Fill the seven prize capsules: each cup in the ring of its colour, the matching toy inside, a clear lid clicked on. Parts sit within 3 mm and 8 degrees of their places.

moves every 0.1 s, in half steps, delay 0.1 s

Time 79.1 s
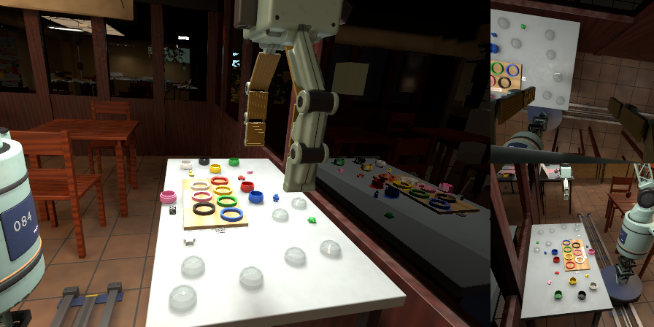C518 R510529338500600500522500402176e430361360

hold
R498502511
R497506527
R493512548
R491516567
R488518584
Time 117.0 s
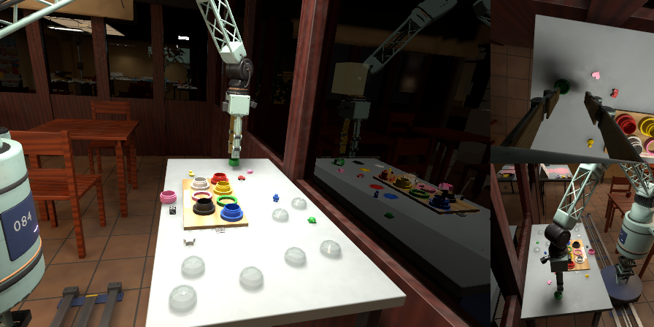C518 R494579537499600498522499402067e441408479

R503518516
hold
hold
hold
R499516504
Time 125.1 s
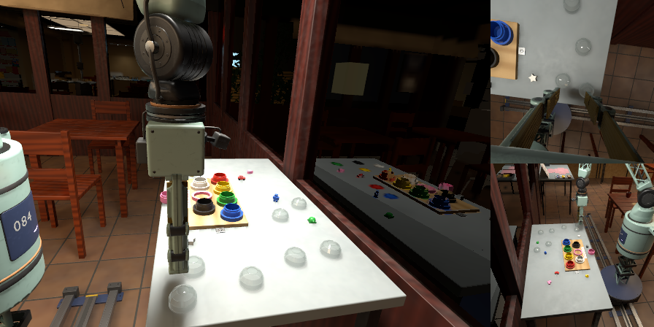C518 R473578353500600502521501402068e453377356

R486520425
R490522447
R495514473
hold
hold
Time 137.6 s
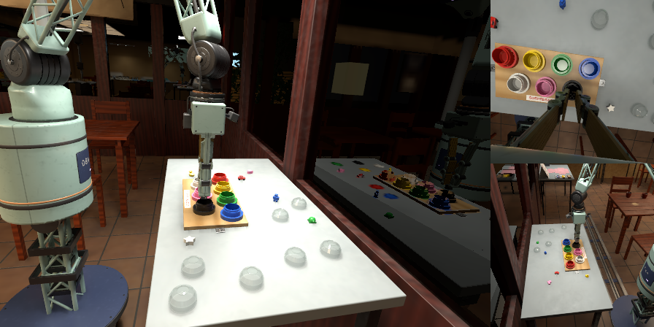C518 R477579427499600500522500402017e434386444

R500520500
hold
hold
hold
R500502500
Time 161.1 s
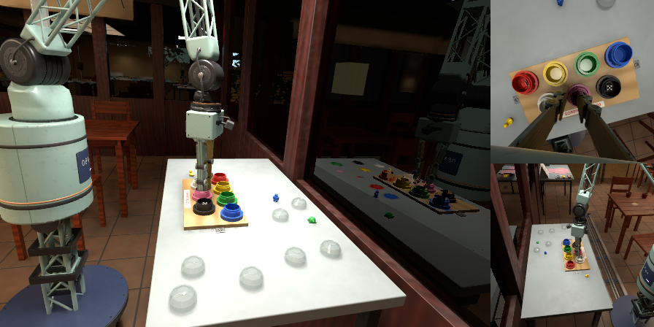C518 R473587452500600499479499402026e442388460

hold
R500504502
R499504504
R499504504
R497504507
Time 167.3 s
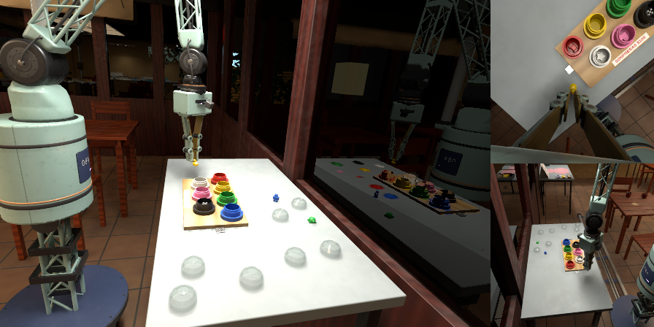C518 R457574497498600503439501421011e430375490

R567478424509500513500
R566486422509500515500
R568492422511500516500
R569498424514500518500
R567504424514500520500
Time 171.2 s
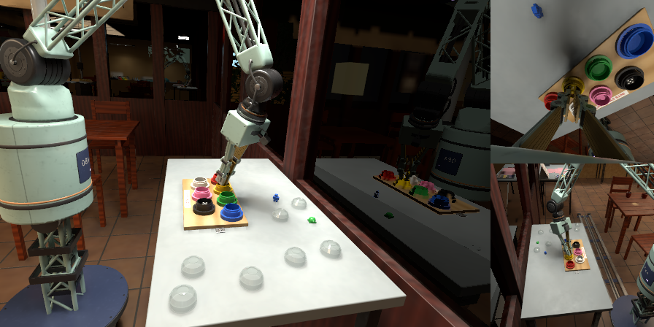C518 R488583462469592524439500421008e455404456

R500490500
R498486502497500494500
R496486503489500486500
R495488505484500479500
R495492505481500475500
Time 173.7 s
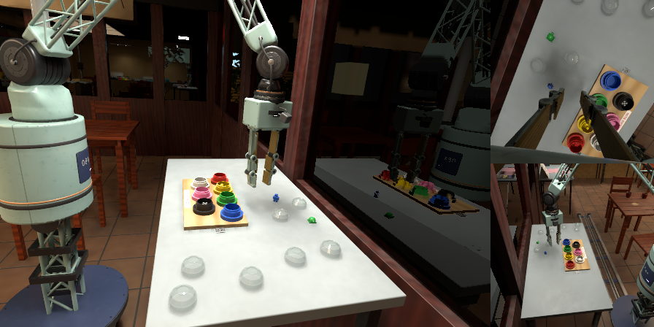C518 R522575443498600500411498454044e451399459

R596508447499532496500
R598512447499532494500
R598516447497532494500
R590520450497530494500
R581526456497526496500
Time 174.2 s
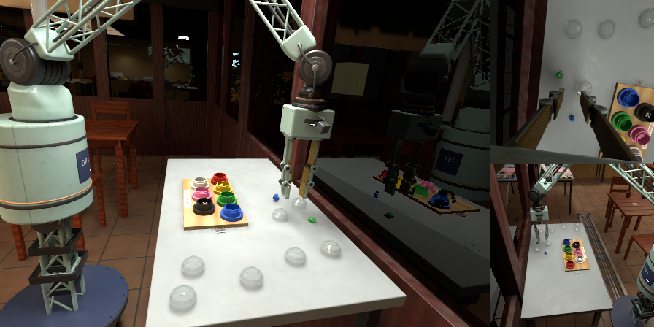C518 R547578429497600501402497482044e463417451

R563530465499522494500
R541534480499516494500
R517528491497508494500
hold
hold
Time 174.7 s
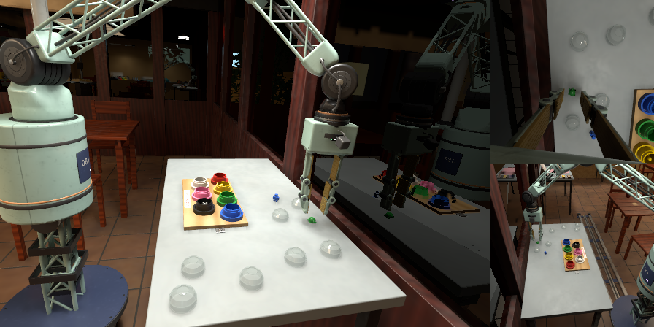C518 R557585424498600500400498494044e468428448

hold
hold
R500520500500500498500
R500536500502502498500
R500542500
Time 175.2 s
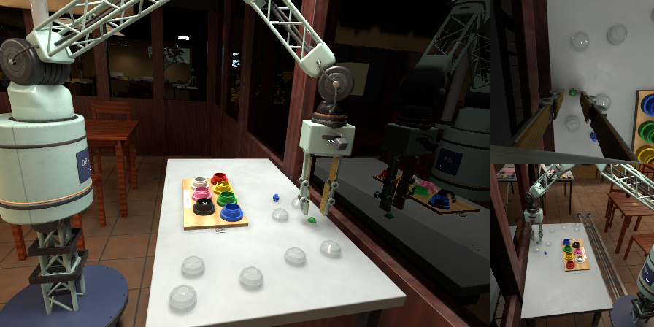C518 R556587424500600500400500494044e468427448

R500528500
R500512500
R500506500
R500502500
R500500500500500498473
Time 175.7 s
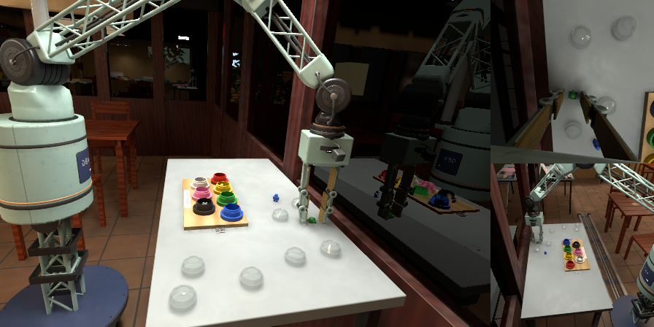C518 R556592424500600501400500495044e470431448

hold
hold
hold
hold
hold
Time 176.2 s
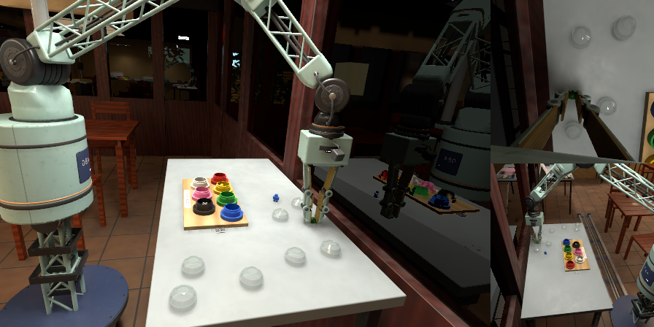C518 R557592424501600500400501495020e469431448

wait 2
R498478500500500502500
R492456502
R469442508498500502500
R440448516
R415458525
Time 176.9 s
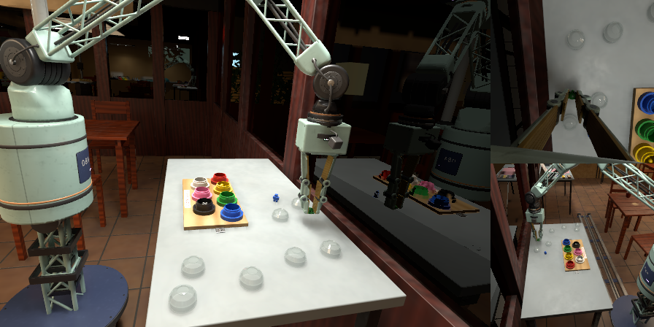C518 R552584425500600500400500495020e466424449

R397466526
R389476528
R387484528
R386488530
R386494530
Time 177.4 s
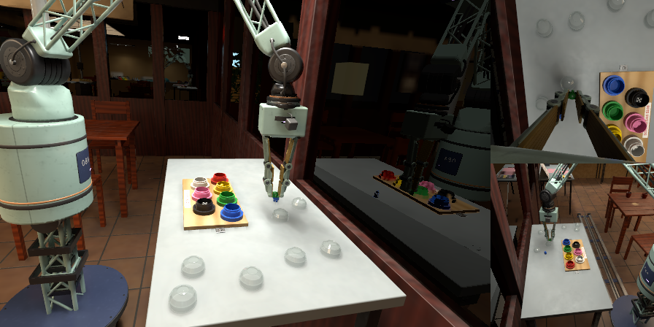C518 R525577432502600499400502495020e453402452

R386498530
R391502527
R405506524
R420512519
R449522512
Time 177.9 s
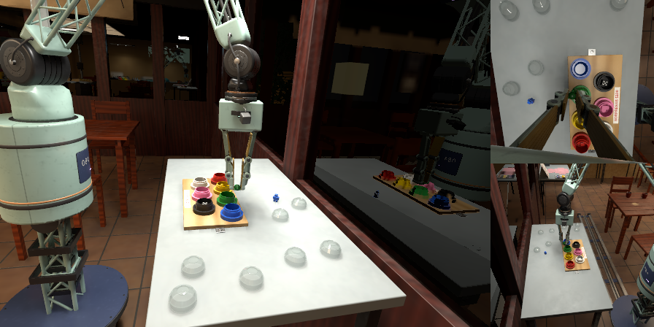C518 R497577440502600499400502495020e442389455

R474528505
R492520502
hold
hold
hold
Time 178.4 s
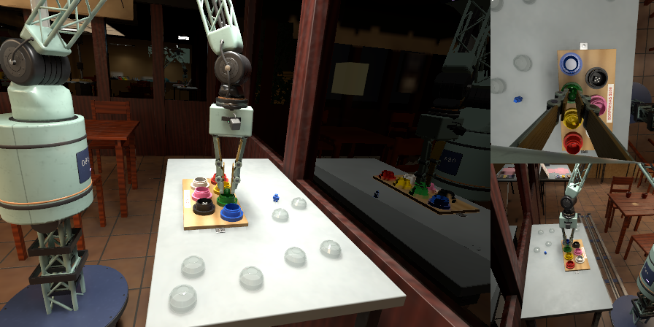C518 R492581441500600500400500495020e442390455

R500502500
hold
R500504502
R500508502
R500508502502500498500
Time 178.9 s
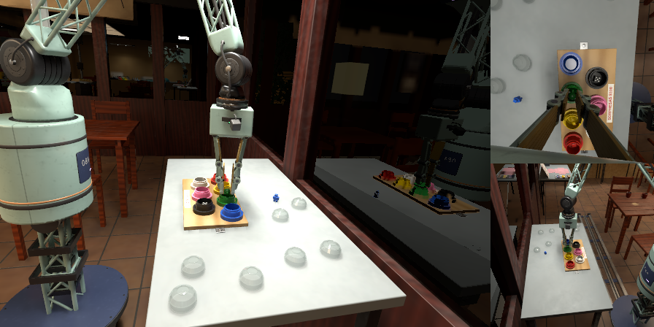C518 R492582441499600500400499495020e443391455

hold
R500500500500500500524
hold
hold
hold
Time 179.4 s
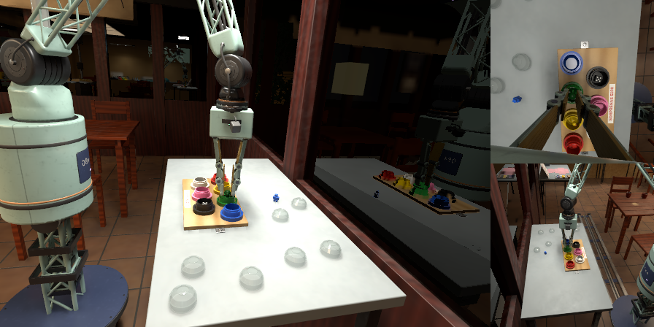C518 R492582441500600500400500494029e443391455

hold
hold
hold
hold
R502498502505486495482
R507496503508472490500
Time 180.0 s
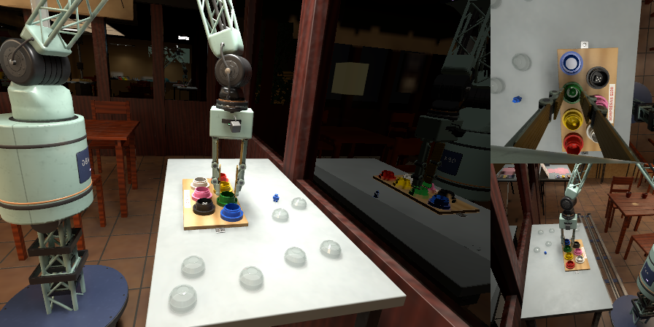C518 R492582441500600500400500494044e443391455

R507494503510466488500
R509496504512468489500
R509496502512468489500
R508496500512468489500
R507494503512468489500
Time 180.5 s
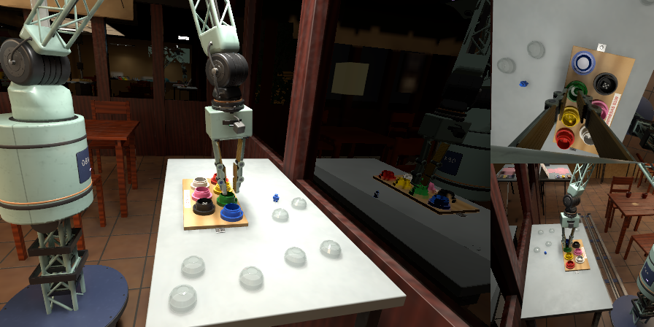C518 R494581442507599509406510468026e441390450

R509494502510468488500
R506496501508478490500
R502498502506490497500
R502500500502498500500
hold
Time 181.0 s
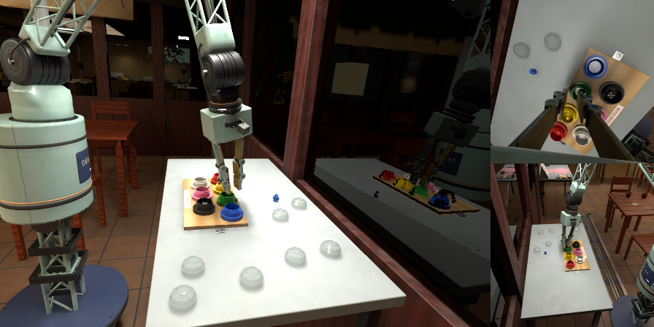C518 R495580443512598519416520449026e439391444

hold
R500512500
R500524500
R500526500
R500518500
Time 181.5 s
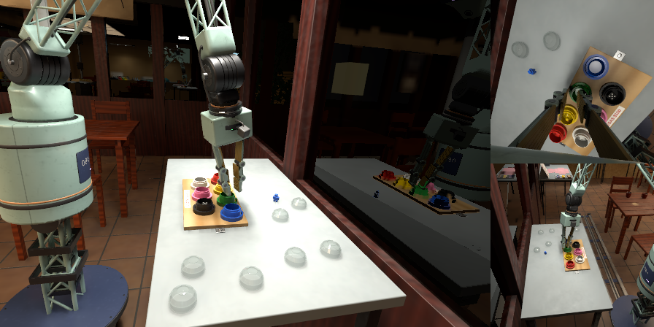C518 R496583443512597519416520449026e441392444

R498510500
R500508500
hold
hold
hold
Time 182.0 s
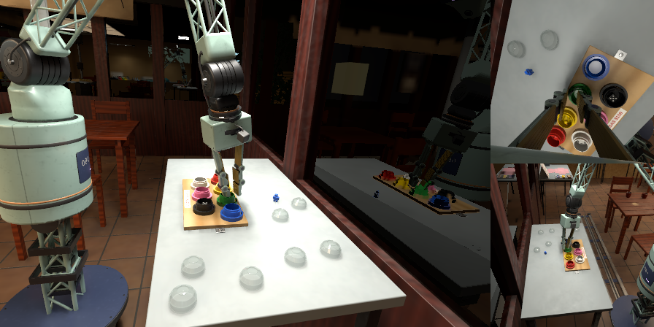C518 R495585443512598519416520449026e442394443

R503504504
hold
R503506506
hold
hold
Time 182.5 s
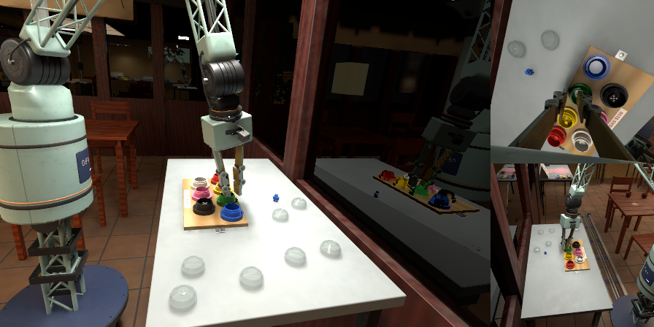C518 R496585443512598519416520449026e442394444

R500502502
R500496502
R500480502
R498462500500500500518
R493468497493500503500
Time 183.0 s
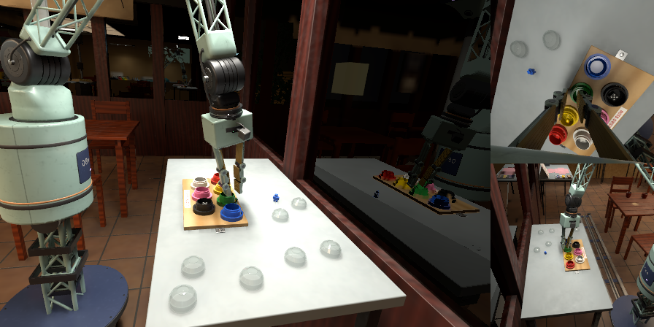C518 R496582444512598519416520449026e441393444

R491488494485500509500
R489504494480500514500
R486508492478500514500
R486508492478500512500
R491506496483500509500
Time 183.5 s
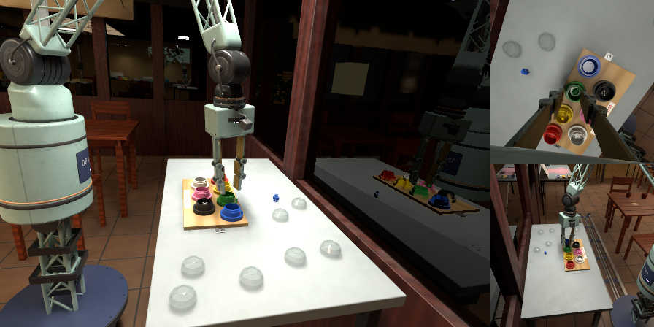C518 R493580442503600505415506447044e440389451

hold
hold
R500502498
hold
hold
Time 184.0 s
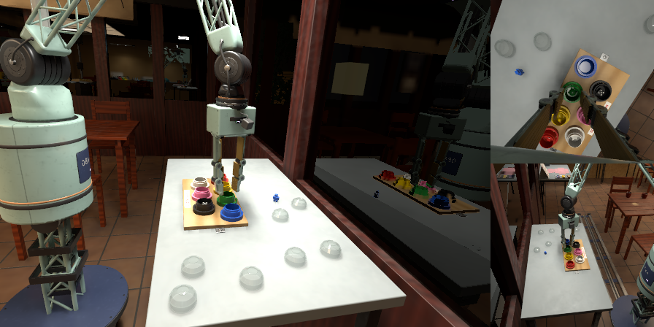C518 R492581441500600500415500447044e442390455

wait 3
R513488504505508503500
R526478507509518504500
R541480512514526508500
R550490519516530507500
R557496522520532506500
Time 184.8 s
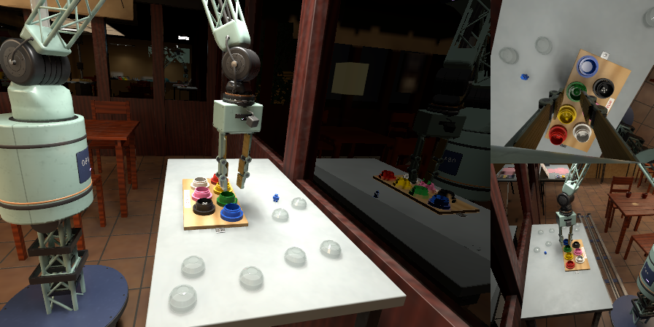C518 R497577443497600505410500457044e443391454

R557496520519534504500
R556500518521534502500
R557502522521534502500
R557502520522534500500
R557504520522534498500
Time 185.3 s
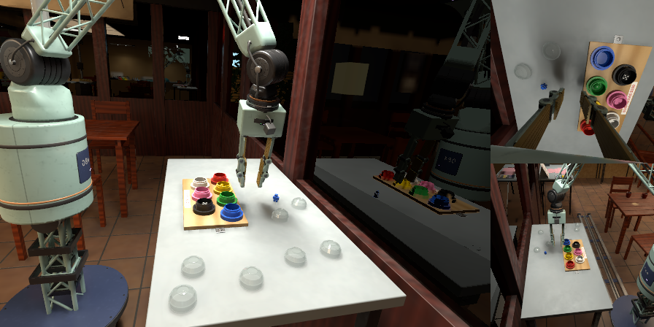C518 R512577448496597522401499487044e449399450

R557506520522534496500
R557508520522534496500
R557512520521534494500
R554518516519534492500
R541524512517530493500
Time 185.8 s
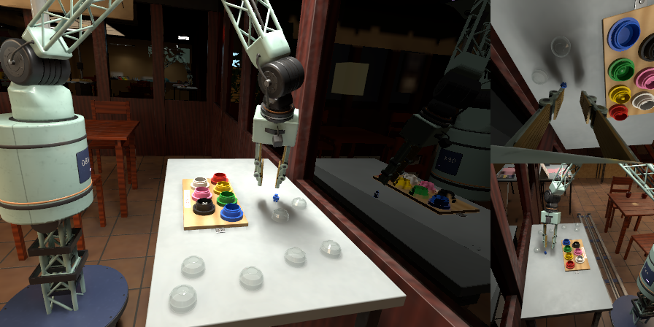C518 R528579454507591540402499520044e455409443

R526528507513522493500
R513522502509512494500
hold
hold
R500500502500502498500
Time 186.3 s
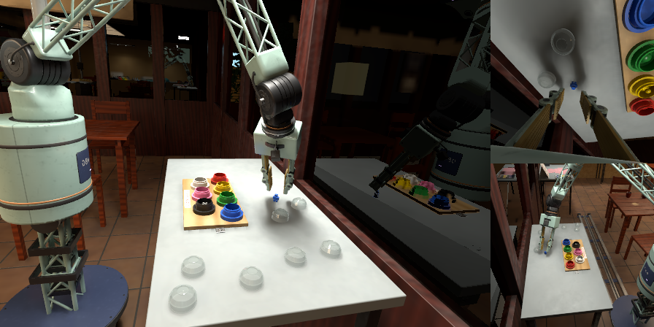C518 R533583455515588546405499532044e456413440

hold
hold
hold
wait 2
R500498500
hold
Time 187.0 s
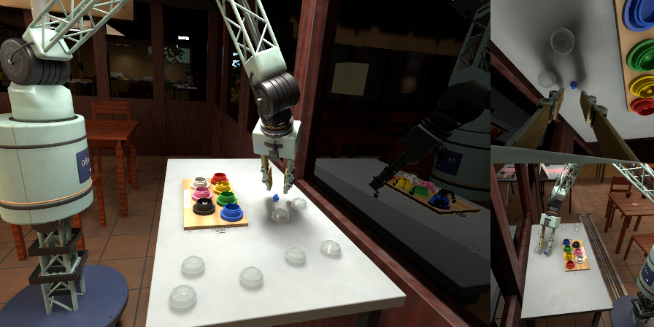C518 R533583455516588546406500533044e456412440

hold
hold
R500510502500502500500
R498520502500506500500
R498522502
R498516500
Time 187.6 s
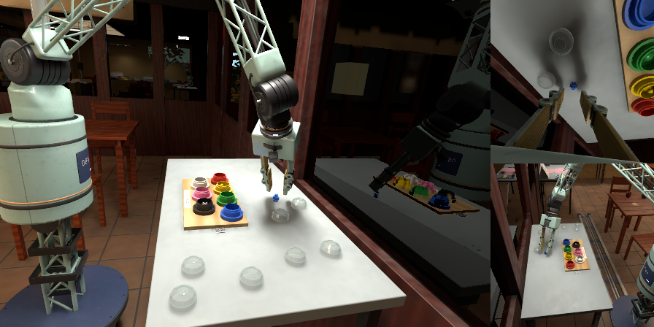C518 R533585456517588545406500535044e457413440

R500508500
hold
hold
R500500500500500500464
hold
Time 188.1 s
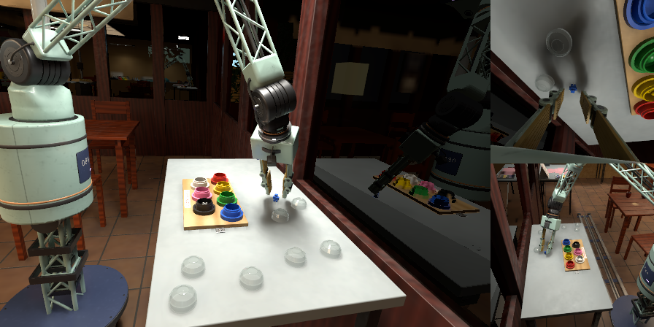C518 R533587456517588545407500536044e457415440

hold
hold
hold
hold
hold
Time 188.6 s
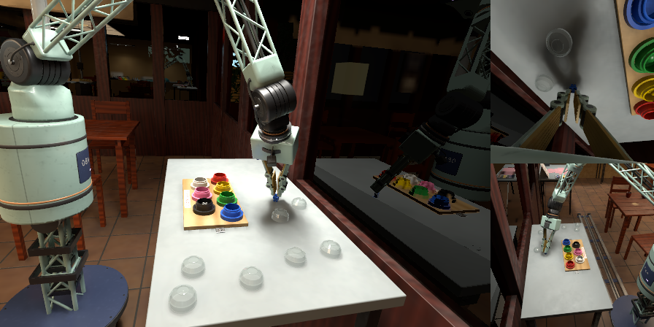C518 R533587456517588545407500536009e458415440

hold
R500500500500500500497
hold
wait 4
R500478498
R495454495
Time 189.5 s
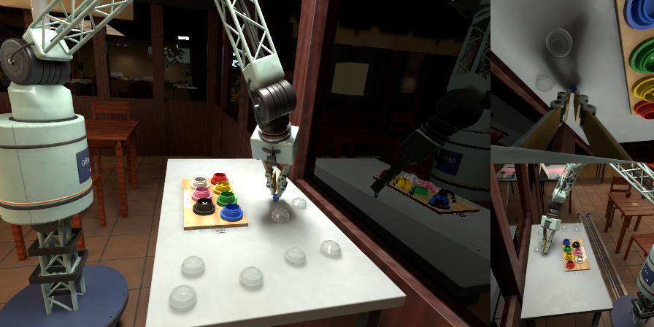C518 R533587456517588545407500536009e458415440

R480436481
R463438466
R445448446
R429458430
R422472423500500502500
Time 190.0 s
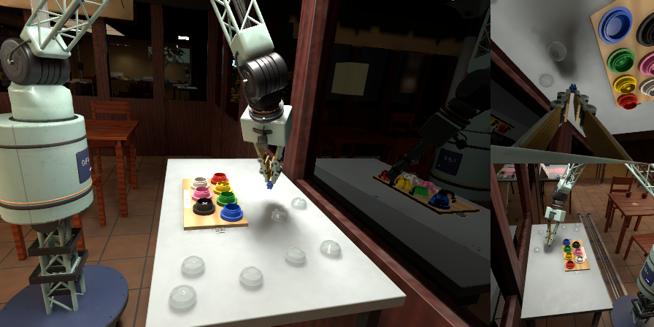C518 R524572447518588545407501536009e448403437

R420482422
R420490422
R420498424
R430506434
R445516446
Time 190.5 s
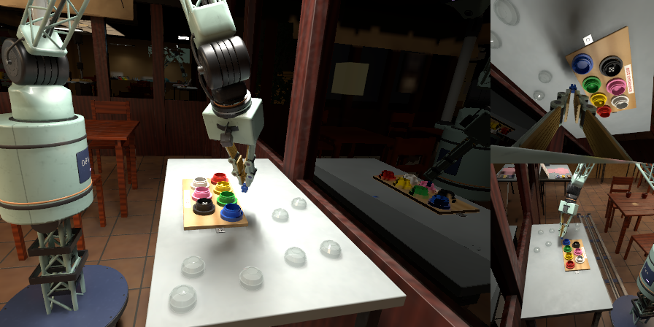C518 R503569427519587545407501537009e434395423

R465536466
R482552483
R497554494
R500542500
R498522500
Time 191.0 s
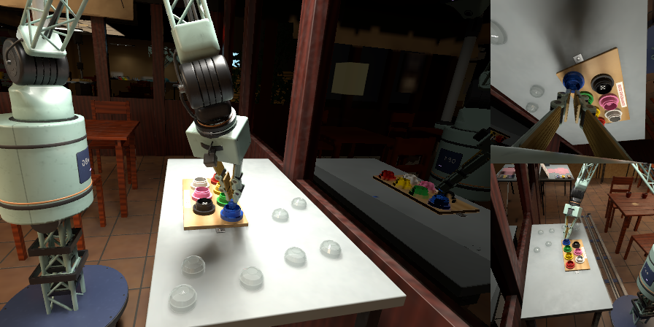C518 R497579421518587545407500536009e434401415

hold
R500500500
R500500500498500500500
hold
R502504502
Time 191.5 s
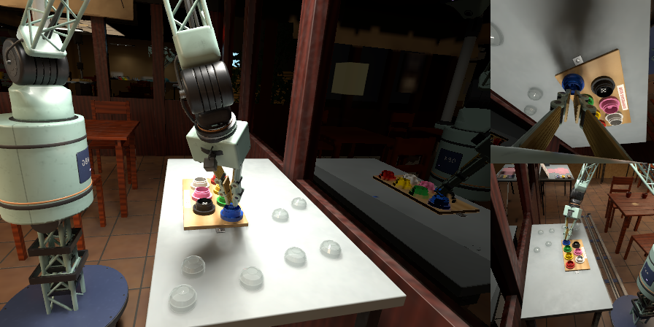C518 R496581421517588545407500536009e435403414

R504508501
R504512501500498500500
R500510500
hold
hold
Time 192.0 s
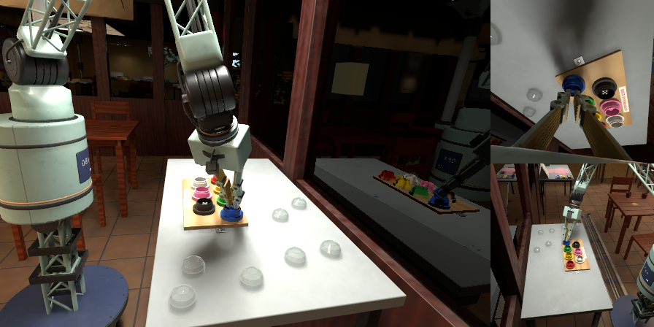C518 R497583421517588545406500535009e437404414

hold
R500502500500500500503
hold
R500500500
hold
hold
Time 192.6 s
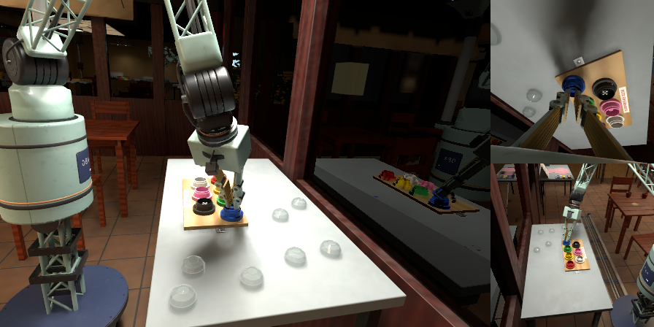C518 R497583421517588545406500535012e437405414

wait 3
R500494500
R500488500496500501500
R501484504485500505500
R502486508472500512500
R504490509464500515500
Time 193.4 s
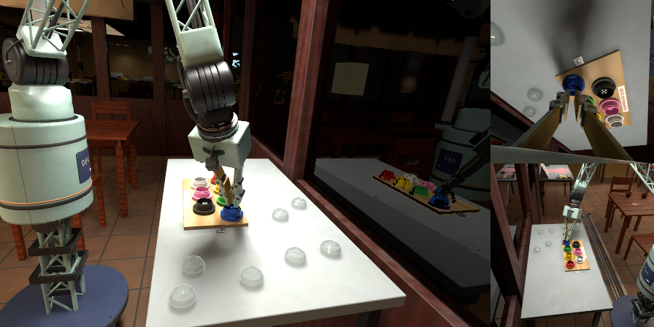C518 R497581421516590541406500535012e436402417

R504496509464500513532
R503500507466500513500
R503502507466500513500
R505502507468500512500
R505502507470500512500
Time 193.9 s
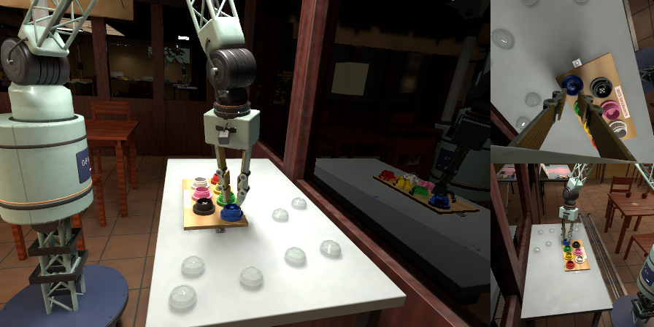C518 R497580423505599514407500536038e439394436

R505502503479500508500
hold
hold
hold
R513488502500498500500
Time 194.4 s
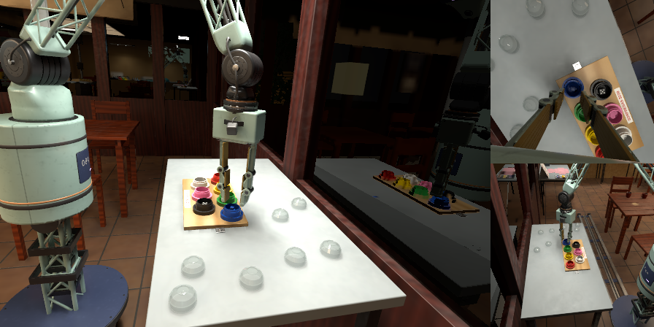C518 R498581424500600500407500536044e443394445

R527478503500496498524
R552480504500496500500
R574490506500496500500
R597500508500494500500
R603506509500492498500
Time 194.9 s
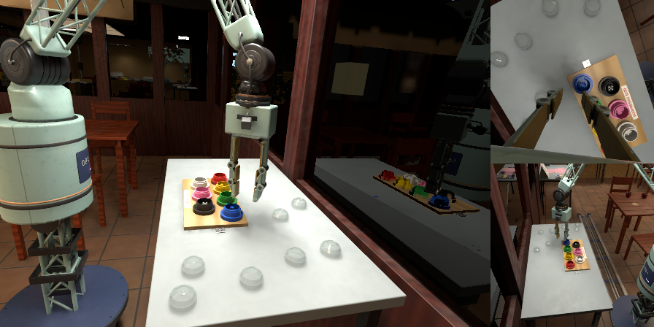C518 R509577425500600500406500533058e445395447

R600514509500492498500
R585522508
R556526504501496496500
R531530502
R513522502
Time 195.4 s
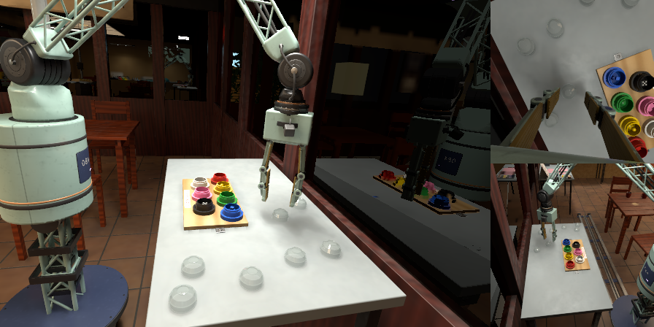C518 R531581427498600500404498528068e456409449

hold
hold
R500498498
hold
hold
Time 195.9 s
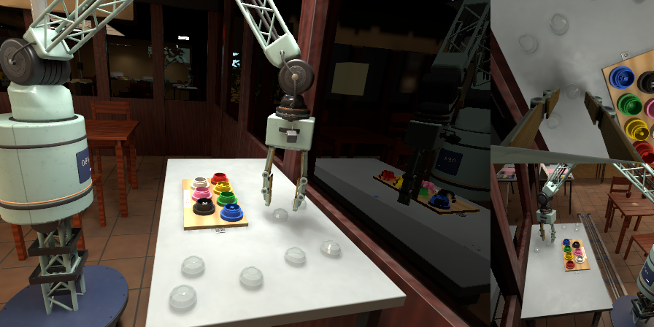C518 R533584427500600500404500527068e458411449

R500520500
R500542498
R500548498
R500534498
R500518500
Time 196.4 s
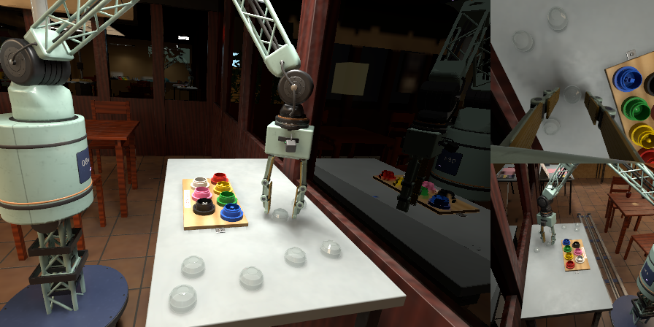C518 R533590426500600500404500527068e460415448

hold
hold
R500498500500500500474
hold
hold
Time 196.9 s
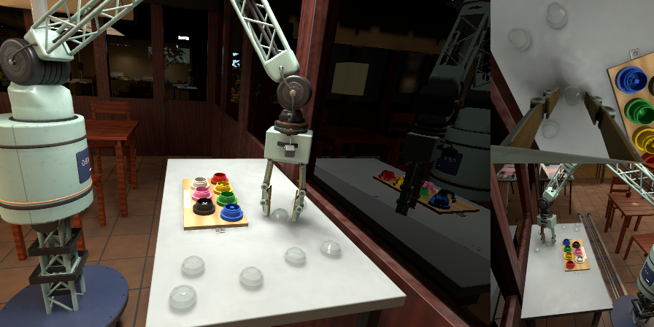C518 R533593427500600500404500527068e461416447

hold
hold
hold
hold
R500500500500500500490
hold
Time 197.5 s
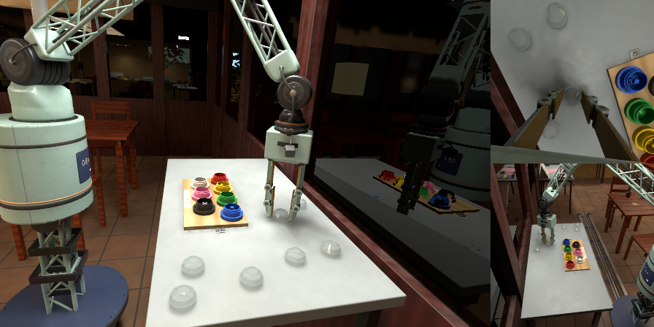C518 R533592426500600500404500527049e461416447

hold
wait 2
R500480500
R496460499
R479444496
R460444493
